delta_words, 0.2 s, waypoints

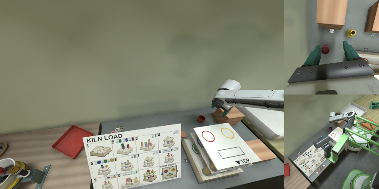R 517 550 458, 31 94 14, 42 0 -91, 70. Base. Camera 1487, 0 67 75, 100 0 0

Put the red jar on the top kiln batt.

R right 1 B523517500
